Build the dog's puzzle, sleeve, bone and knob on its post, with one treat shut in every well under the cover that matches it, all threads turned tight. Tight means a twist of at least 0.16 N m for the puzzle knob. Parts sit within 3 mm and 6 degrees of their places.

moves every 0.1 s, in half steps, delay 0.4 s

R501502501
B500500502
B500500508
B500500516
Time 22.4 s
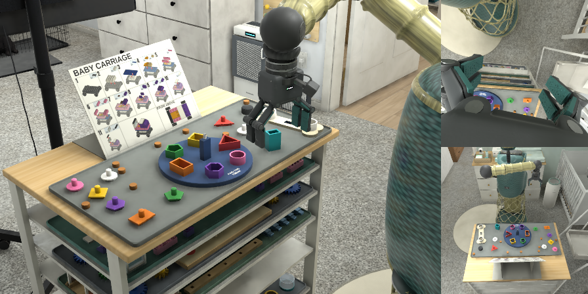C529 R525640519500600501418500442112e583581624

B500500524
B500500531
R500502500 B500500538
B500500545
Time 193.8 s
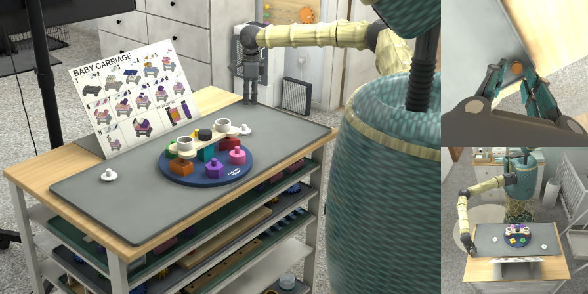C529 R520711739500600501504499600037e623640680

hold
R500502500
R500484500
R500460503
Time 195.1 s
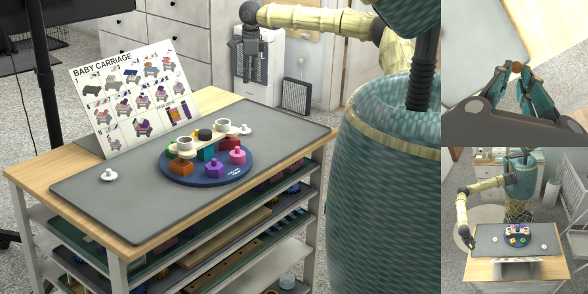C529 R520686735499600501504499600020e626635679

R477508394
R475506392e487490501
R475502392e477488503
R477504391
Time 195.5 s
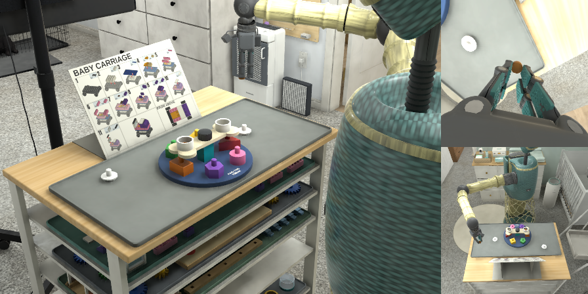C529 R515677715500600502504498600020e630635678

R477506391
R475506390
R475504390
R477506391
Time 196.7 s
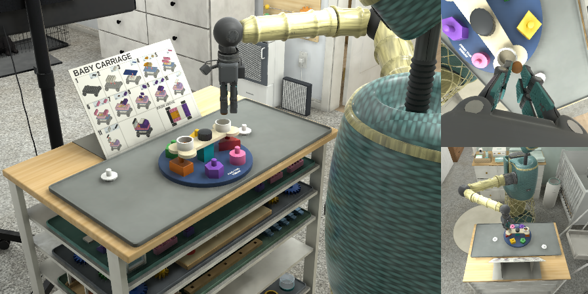C529 R499680646500600502504498600020e619629679

hold
hold
hold
R503502503
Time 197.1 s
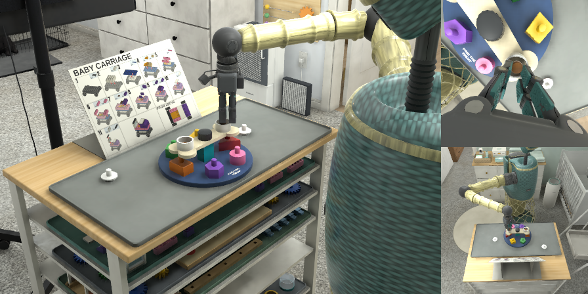C529 R498685643499600501504499600020e618630679

R503500503
R503500503
hold
hold
R501502501500500500510
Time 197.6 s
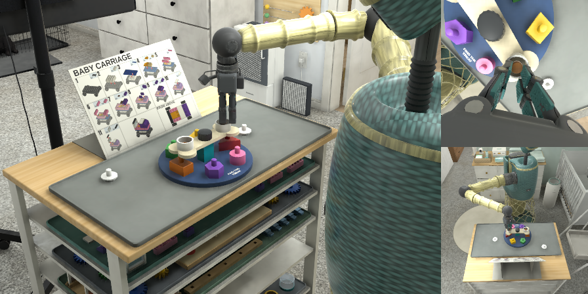C529 R499685643499600501504499600020e618630679

hold
hold
hold
R500500503
R501486504
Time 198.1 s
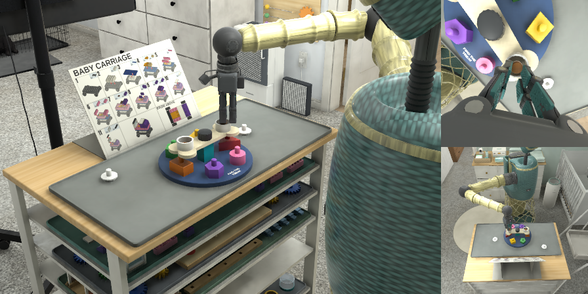C529 R499685643500600501504499600020e618630679

R506470511499498501506
R518466535
R531470562500500500500
R539482582
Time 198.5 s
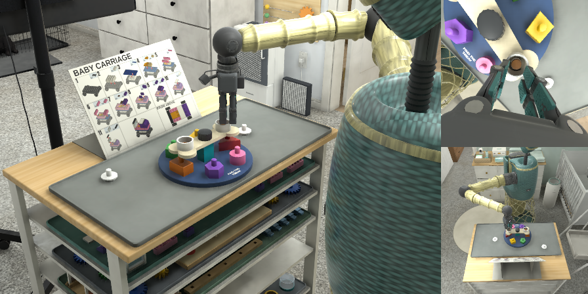C529 R499685643500600501504499600030e618630679

R542496591
R543512589
R543524587
R536548574
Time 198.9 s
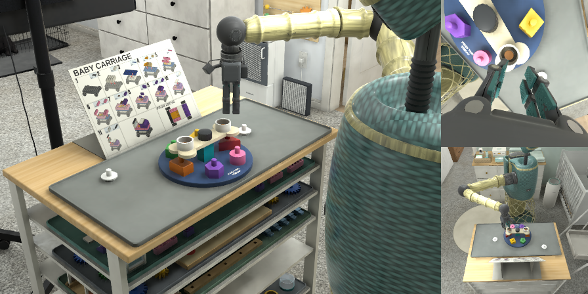C529 R502678650499600501503499600036e624631679

R528570560
R520582540
R513582521
R506566509
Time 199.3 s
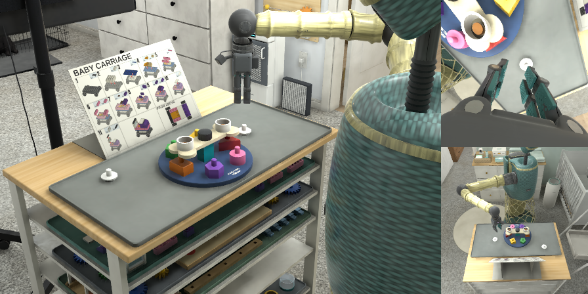C529 R512679669499600500503500600036e635636678

R500544503
R500522500
hold
R501502501
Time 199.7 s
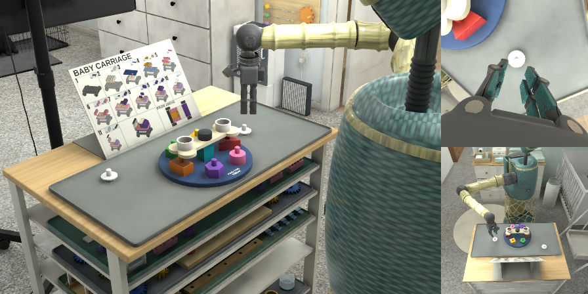C529 R516695678500600500503500600036e639641677

hold
R500504500
R501516501
R501528501
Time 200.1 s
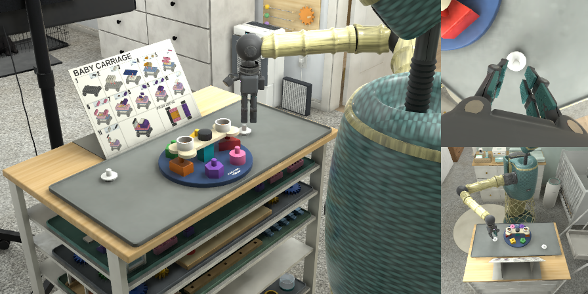C529 R516701678500600501503499600036e639642677

R500542503
R500548503
R501536501
R500516500
